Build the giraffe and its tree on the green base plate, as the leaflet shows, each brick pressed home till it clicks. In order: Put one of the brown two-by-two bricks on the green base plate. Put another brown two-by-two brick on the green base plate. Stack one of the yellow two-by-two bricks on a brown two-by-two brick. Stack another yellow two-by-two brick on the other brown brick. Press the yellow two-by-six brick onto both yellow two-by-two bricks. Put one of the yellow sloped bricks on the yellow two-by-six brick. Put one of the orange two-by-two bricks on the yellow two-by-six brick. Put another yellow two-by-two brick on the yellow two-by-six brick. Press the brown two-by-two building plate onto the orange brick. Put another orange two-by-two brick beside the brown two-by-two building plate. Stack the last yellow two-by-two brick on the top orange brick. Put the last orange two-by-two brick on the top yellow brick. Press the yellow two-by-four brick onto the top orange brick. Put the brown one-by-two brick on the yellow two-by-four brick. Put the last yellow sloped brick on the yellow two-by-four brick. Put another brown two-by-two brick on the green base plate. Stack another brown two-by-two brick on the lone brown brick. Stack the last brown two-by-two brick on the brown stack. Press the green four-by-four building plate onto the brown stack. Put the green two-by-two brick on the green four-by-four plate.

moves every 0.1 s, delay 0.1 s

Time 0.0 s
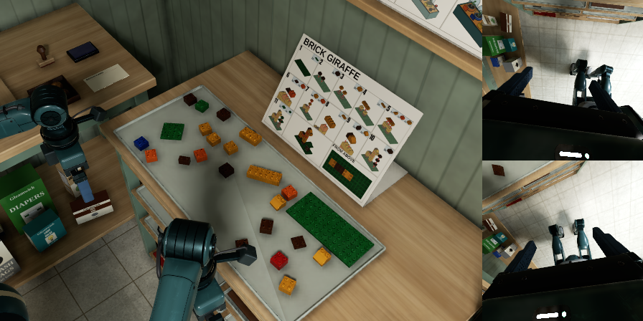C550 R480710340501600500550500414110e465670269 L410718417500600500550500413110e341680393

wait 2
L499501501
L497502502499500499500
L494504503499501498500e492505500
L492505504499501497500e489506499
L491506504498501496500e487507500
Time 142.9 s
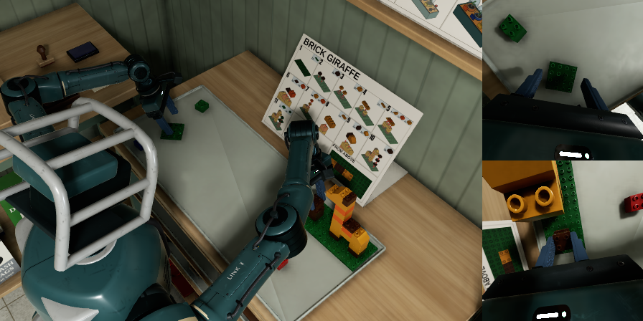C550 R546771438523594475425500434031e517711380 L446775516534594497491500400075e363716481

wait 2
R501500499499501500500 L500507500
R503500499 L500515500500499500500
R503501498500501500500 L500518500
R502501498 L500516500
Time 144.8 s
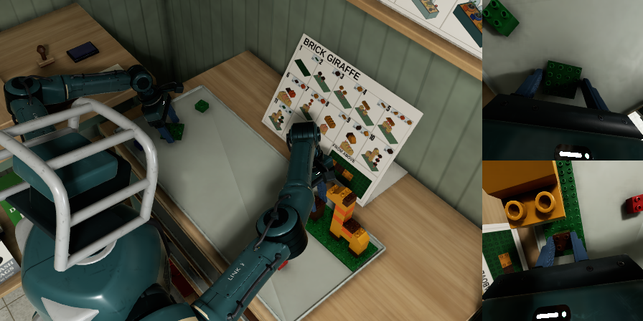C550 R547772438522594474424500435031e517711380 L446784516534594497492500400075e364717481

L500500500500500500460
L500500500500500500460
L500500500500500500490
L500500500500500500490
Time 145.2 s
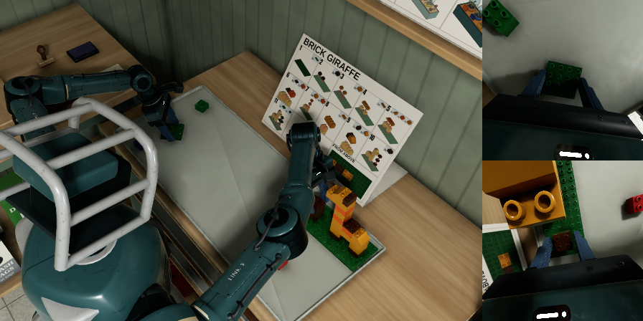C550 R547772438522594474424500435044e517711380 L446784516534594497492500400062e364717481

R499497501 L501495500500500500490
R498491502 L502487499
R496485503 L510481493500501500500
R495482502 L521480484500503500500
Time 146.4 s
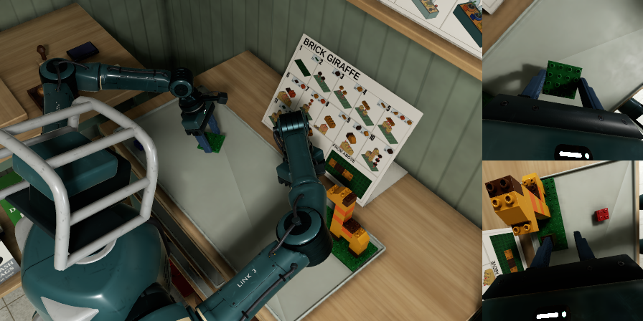C550 R537754426523594475425501434044e528695365 L482770489532594489467500405062e390709491

R486492469 L542492468500511500500
R487492469e511486475 L541492468500511499500
R488492471 L541491469500511499500
R489494473 L542491468500511500500e548490495
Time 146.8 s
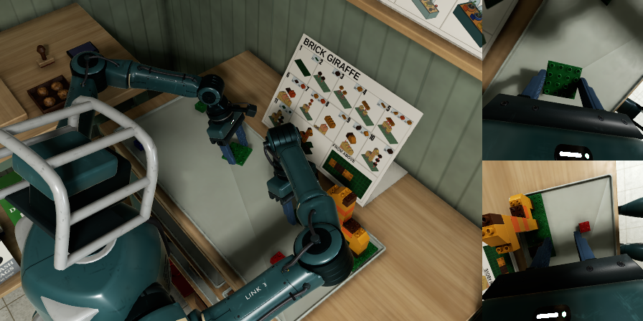C550 R532751414523594475425501434044e532690356 L498766477530594484454500411062e404707492

R490497477 L542492468500511500500
R492498481 L542492469500511499500
R493499485 L541492469500510499500
R495501488 L541492469500510500500
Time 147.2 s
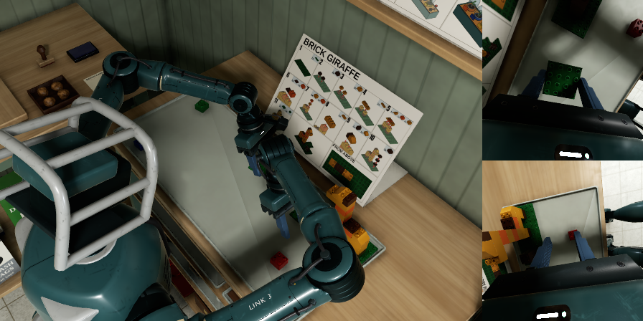C550 R528749404523594475424501435044e535688348 L516763463527594479440500420062e426704489

R497503491 L542492468500510500500e547496478
R499505496 L542492469500509499500
R499505499 L540495470500507499500
L537502471500506499500
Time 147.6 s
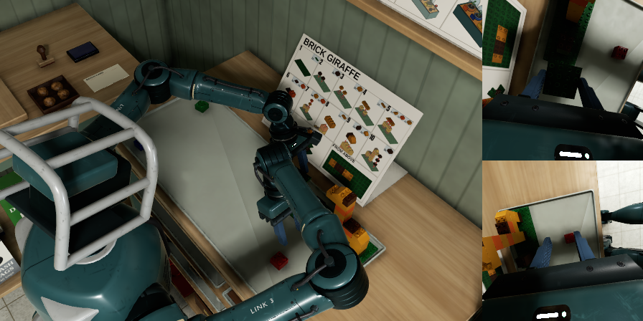C550 R527751401523594475424501435044e536688345 L536759447523594475428499431062e450704477

L530509476501505499500
L520515484
R500500500 L510518491500501500500e511508490
L505514495e506503494
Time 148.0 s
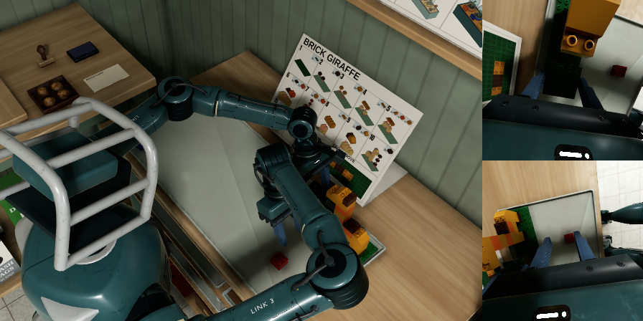C550 R527751401523594474424500435044e536688345 L546765439522594474424500434062e460708468

L502508498e502502498
hold
L500501500
hold
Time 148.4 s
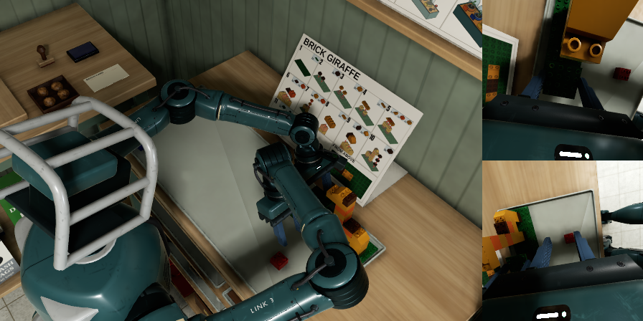C550 R527751401523594474424500435044e536688345 L547767439522594474425500434062e461709468

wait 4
L501501498
L502501497
L502502497
L501504499
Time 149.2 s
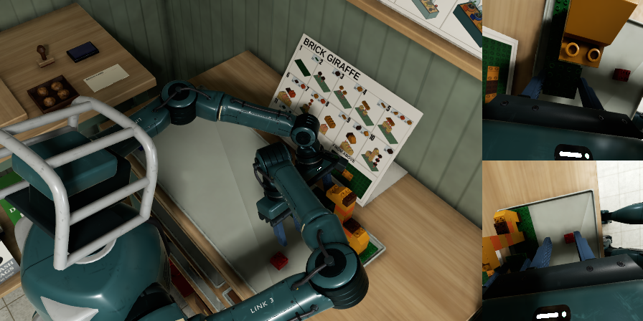C550 R527751401523594474424500435044e536688345 L547767438522594474424500434062e462709467

L501508499
L501512499
L501512499
hold
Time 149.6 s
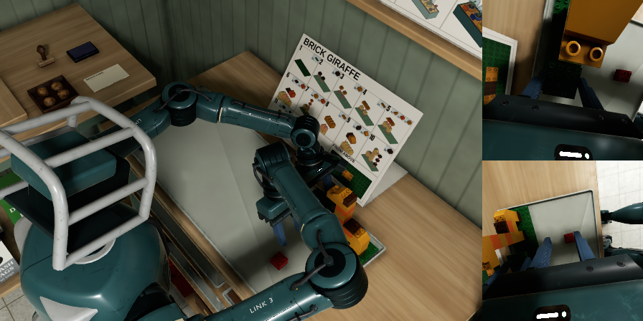C550 R526751401523594475424501435044e536688345 L547768438523594474425500434062e462710467

L500506500
L500503500
L500502500
hold
hold
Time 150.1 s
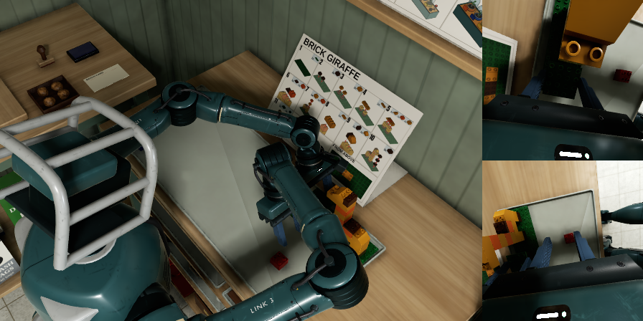C550 R527751401523594474424500435044e536688345 L547768438522594474425500434062e462710467

L500502500500500500513
hold
hold
hold
R499499497 L499494502
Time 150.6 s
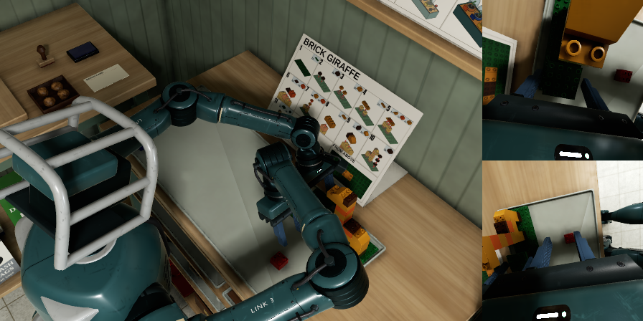C550 R527751401523594474424500435044e536688345 L547769438522594474424500434075e462710467

R496499491 L497485504
R494498486 L492477510
R492498482 L485472518500499500500
R490498479499500500500 L478476528500498500468e476485520
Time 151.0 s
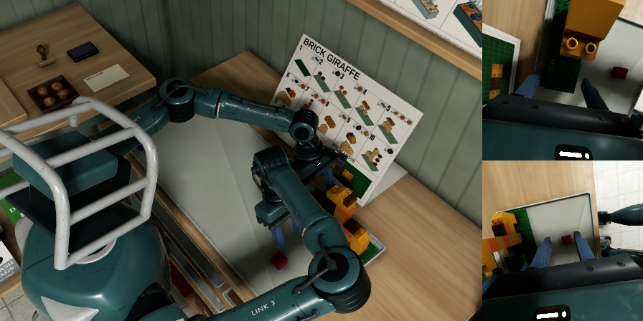C550 R525750397523594475424501435044e537687340 L545761441523594474425500434075e457706471

R489497475 L472487536e471490523
R488496473 L468498541500498500500e466497525
R487496472 L467504542e464503524
R488497473 L467506542500498501500e466504520
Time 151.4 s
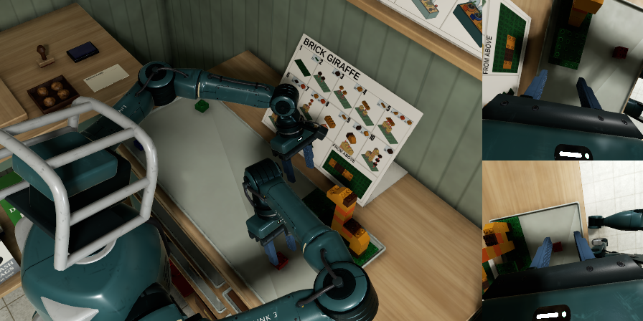C550 R520749386523594474424500434044e539685332 L532757457524594475427501432049e443703482

R489497474 L467508542500497501500e467504517
R490497477 L468508542
R491497481 L468507542500498500500
R493498484 L467507543500497500500
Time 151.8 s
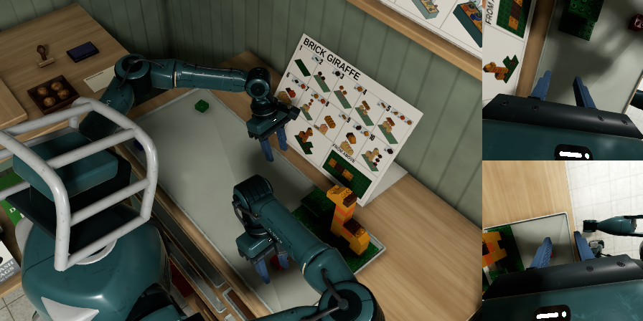C550 R515748376523594474424501434044e539684326 L520759473524594476429500430043e431705487

R494499487e499496491 L467507542500497501500e470504509
R496499490 L467507543500497501500e471502506
R497499493 L467507543500497500500
R498500495 L467508543500497500500
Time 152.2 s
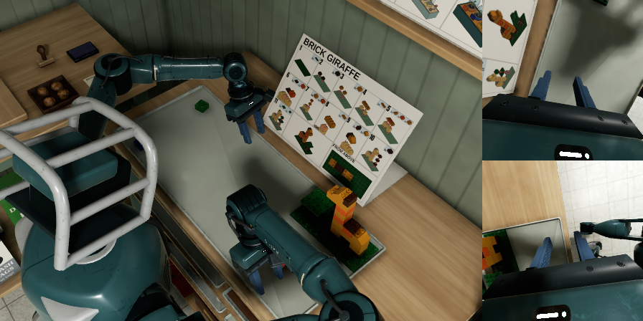C550 R513747370523594474424500434044e539683322 L505762492525594477432500427043e418708491

R499500498 L468508543500497500500
L467508542500497501500
L467507542501497501500e486502501
L467507543501497500500e487500500
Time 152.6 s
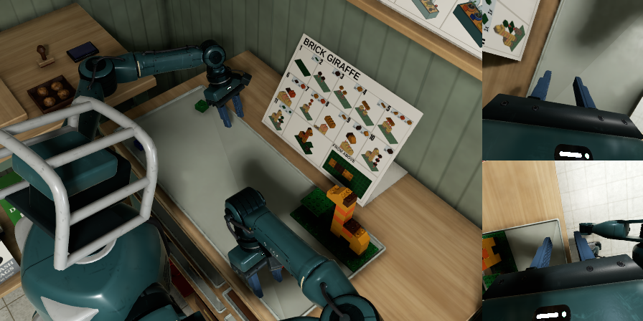C550 R512747369523594474424500435044e539683321 L491766511526594477435500424043e408711493

L468506543
L468507541500498500500
L470508538500498501500
L474508533
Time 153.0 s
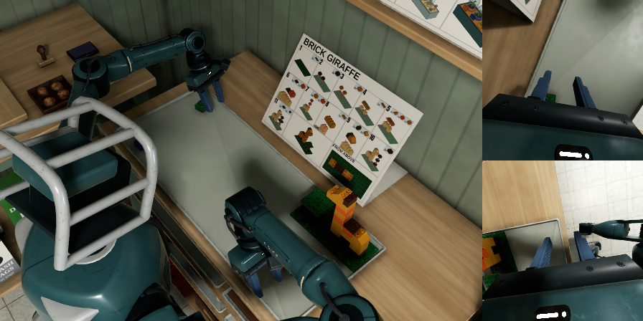C550 R512747369523594474424500435044e539683321 L477769529527594478438500422043e404712493

L479509527501499501500
L486509518
L493510509
L498507503500500500500
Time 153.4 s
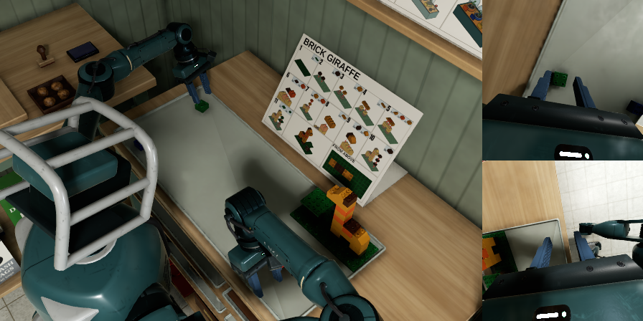C550 R512747369523594474424500435044e539683321 L467772541527594479439500421043e407715493

L500503501
hold
L500500500
hold
hold
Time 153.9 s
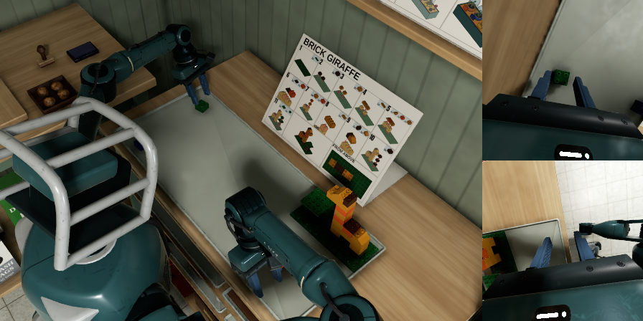C550 R512747369523594474424500435044e539683321 L467774542527594479439500421043e408716493

L500506500
L501513500
L501515500
L500514500
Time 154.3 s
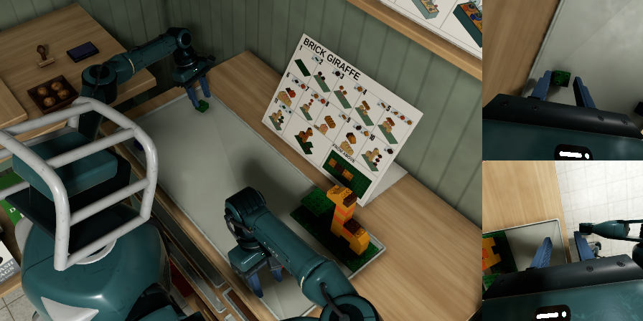C550 R512747369523594474424500435044e539683321 L467778542527594479439500421043e408717493

L499510499
L500507499
hold
hold
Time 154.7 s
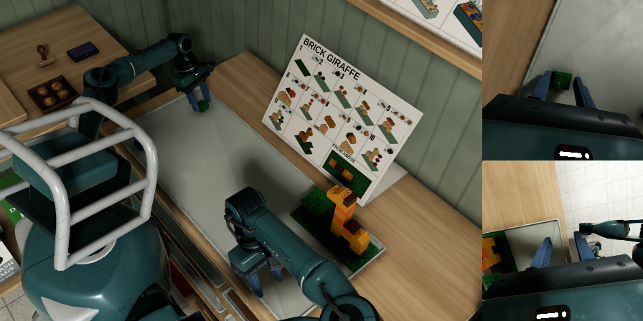C550 R512747369523594474424500435044e539683321 L467782541527594479439500421043e409719493

hold
L500500500500500500460
L500500500500500500460
L500500500500500500460
hold
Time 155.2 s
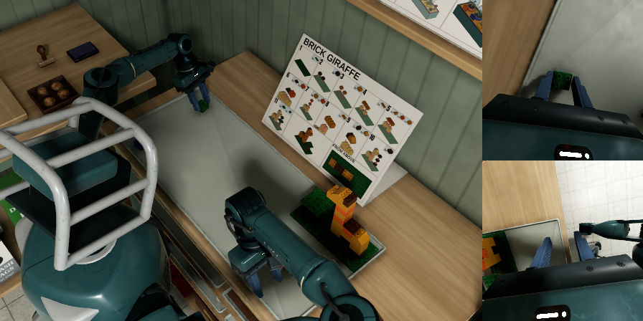C550 R512747369523594474424500435044e539683321 L467782541527594479439500421031e409719493

hold
hold
L500495500
L502486498e498489501
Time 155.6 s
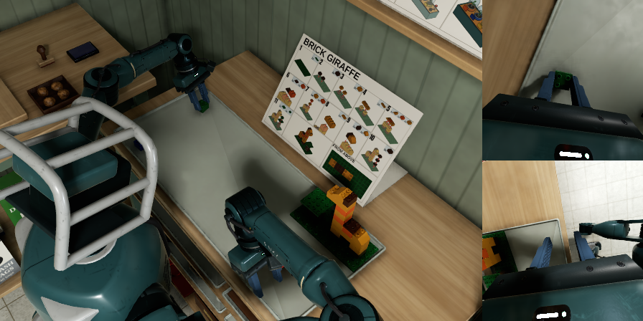C550 R512747369523594474424500435044e539683321 L467782541527594479439500421030e409719493

L508481491e493487500
L516481479e489490501
L524484469500501500500e490492500
L530488462500502500500e496492500
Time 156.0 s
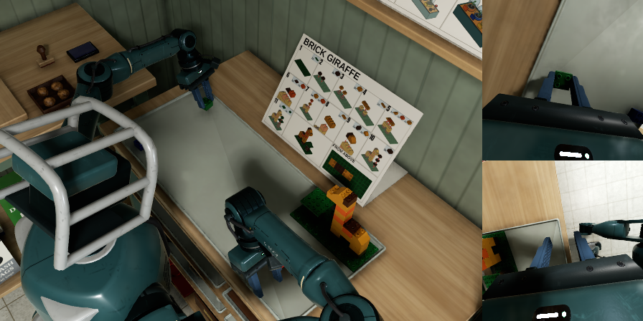C550 R512747369523594474424500435044e539683321 L472774535527594479439500421030e406715493

L533491458499502500500e502494500
L532493458499502500500e506495500
L533493459499503499500e508495499
L533493458500503499500
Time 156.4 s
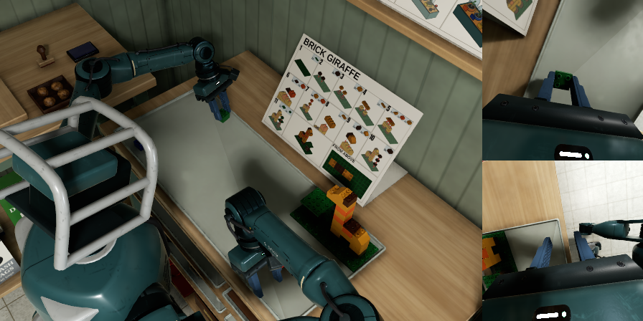C550 R512747369523594474424500435044e539683321 L486770517526594478437500423030e406712493

L533492458500503499500
L532492458499503500500
L532492458499503500500e523493497
L533493458500503500500
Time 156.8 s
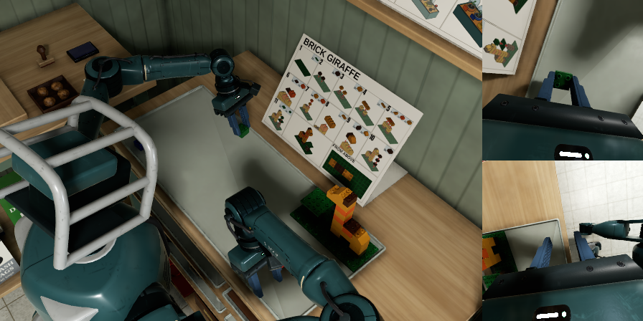C550 R512747369523594474424500435044e539683321 L500767499525594477433500426030e413711492

L533493458500503500500
L532493458500503500500
L532493458500503499500e531493491
L532493459500503499500
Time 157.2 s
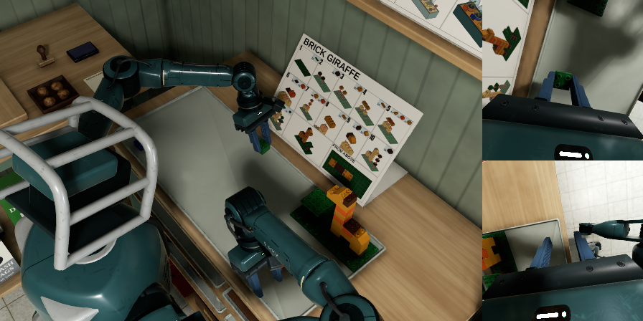C550 R512747369523594474424500435044e539683321 L516763478524594476429500429030e428707489

L532492459500503500500
L533492458499503500500
L533493458500503500500e536495481
L532493458500502499500e535492479
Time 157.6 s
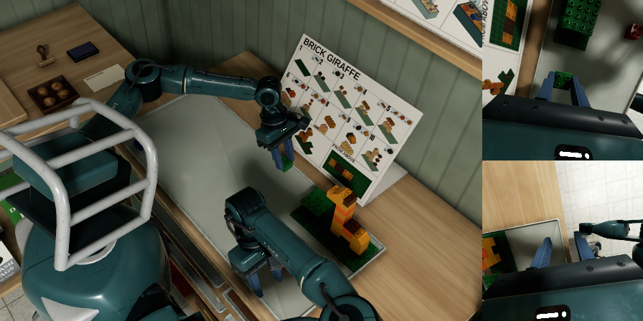C550 R512747369523594474424500435044e539683321 L530760460522594475426499432030e443705482

L531494460500502499500
L530497462
L525502468500501500500
L519507475
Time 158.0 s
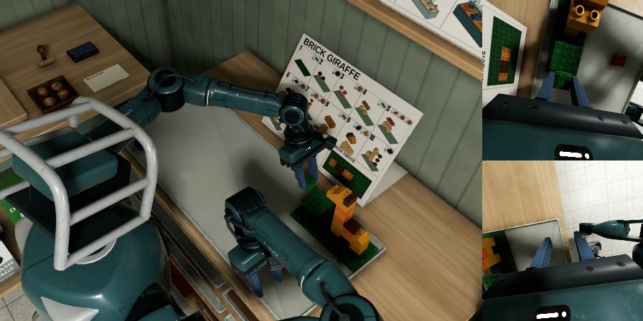C550 R512747369523594474424500435044e539683321 L542759445522594474425500434030e454705474

L512511484
L507511492
L503508498
hold
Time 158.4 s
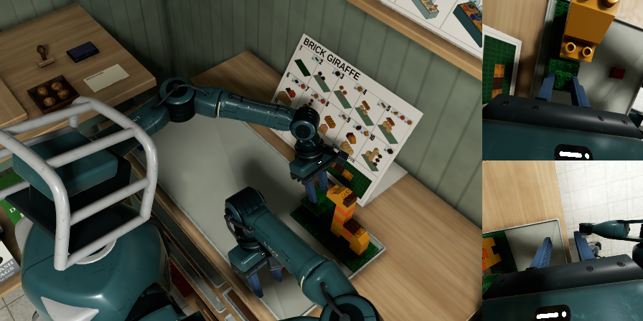C550 R512747369523594474424500435044e539683321 L547763439522594474425500434030e461707468

hold
hold
L500501500500501500500
hold
L500501500500500500500
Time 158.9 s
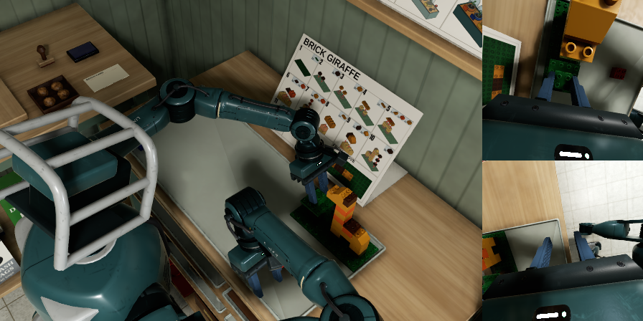C550 R512747369523594474424500435044e539683321 L547763439522594474424500435030e461708468

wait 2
L500500499
L501500498
L501500497
L502501497
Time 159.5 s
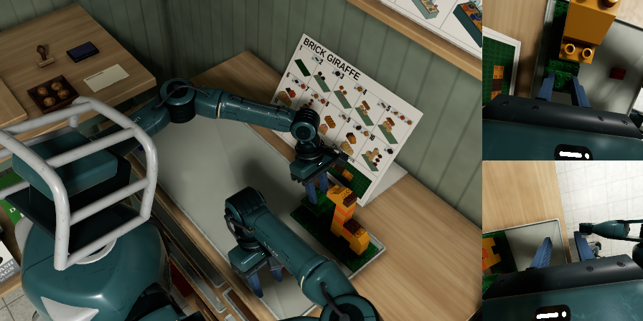C550 R512747369523594474424500435044e539683321 L547763438522594474424500435030e461708468

L501502498
L501503499
L500508500e502500499
L501512499
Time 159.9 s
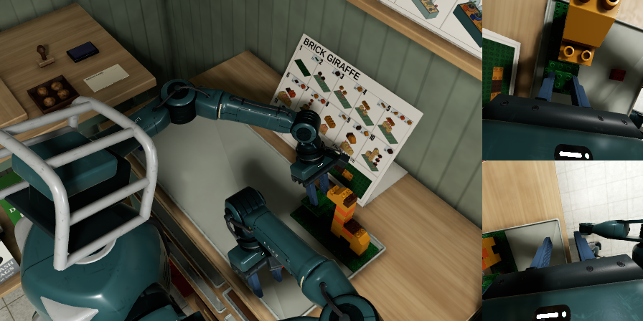C550 R512747369523594474424500435044e539683321 L547763438523594474424500435030e462708467

L501512499
L500510499
L500506500
L500501501
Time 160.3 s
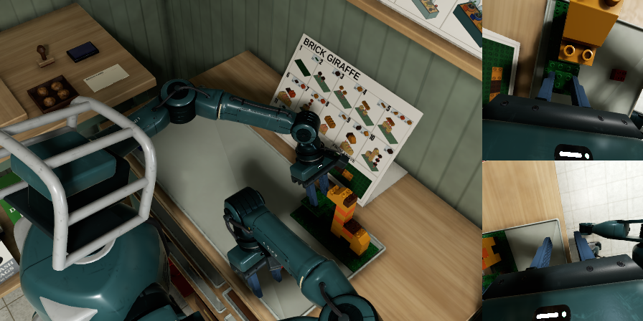C550 R512747369523594474424500435044e539683321 L547764438523594474424500435030e462708467

hold
hold
L500500500500500500513
hold
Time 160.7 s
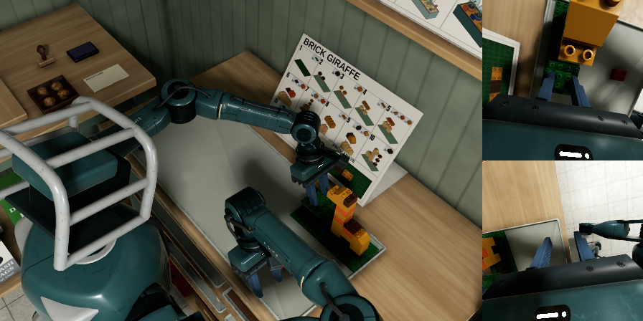C550 R512747369523594474424500435044e539683321 L547764438522594474424500435030e462708467

hold
L500500500
L499499501
L498491503
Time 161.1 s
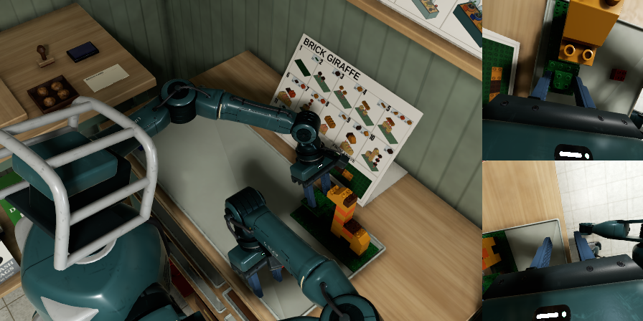C550 R512747369523594474424500435044e539683321 L547764438522594474424500435043e462708467

L496481506
L492470512
L488464517500500500507
L487465519e486481509
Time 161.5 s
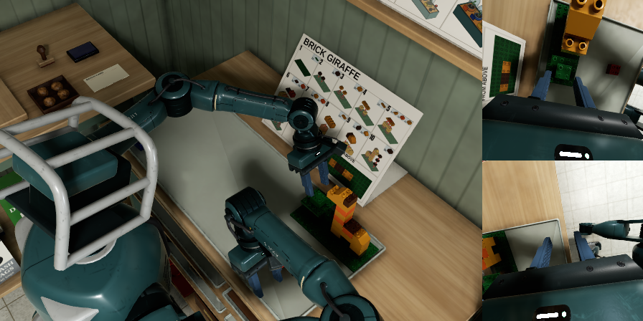C550 R512747369523594474424500435044e539683321 L544754442523594474424500435043e459704469

L489470518
L491478515
L493486512
L495496508
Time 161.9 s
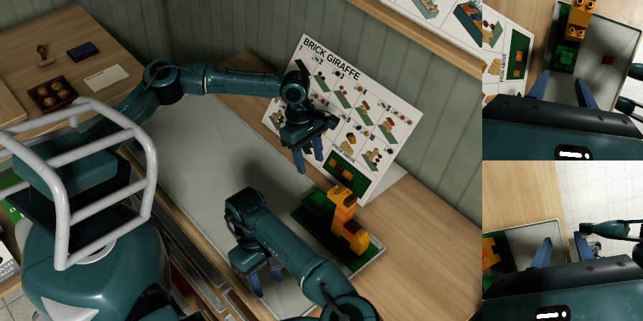C550 R512747369523594474424500435044e539683321 L540743449523594474424500435050e454698473

L498502503
L500504500
L500502500
hold
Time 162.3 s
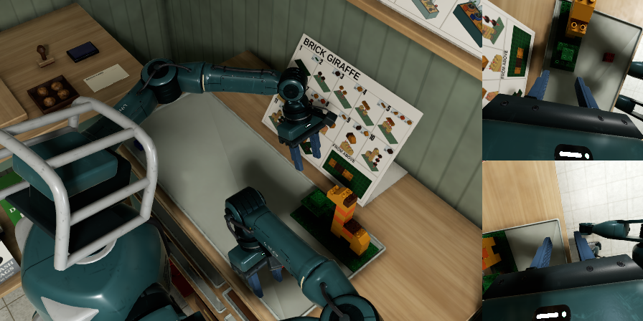C550 R512747369523594474424500435044e539683321 L539743450522594474424500435050e452698474

hold
hold
hold
hold
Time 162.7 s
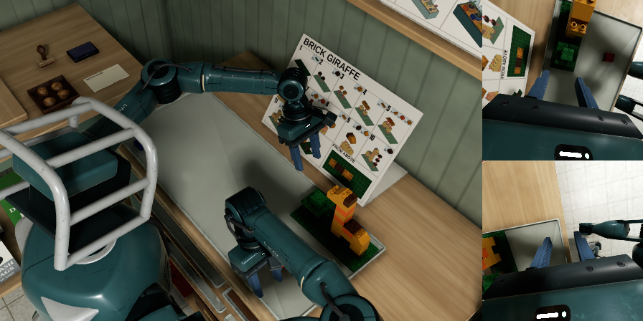C550 R512747369523594474424500435044e539683321 L539743450522594474424500435050e452698474

hold
hold
hold
hold
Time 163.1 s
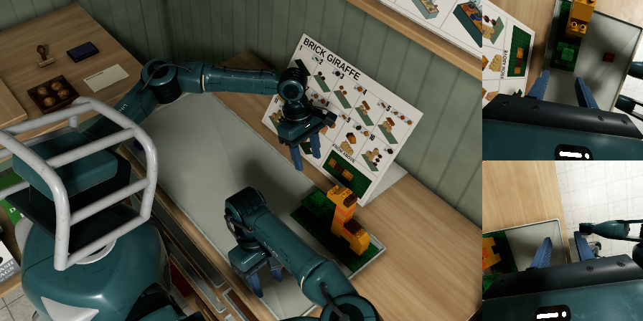C550 R512747369523594474424500435044e539683321 L539743450522594474424500435050e452698474

done
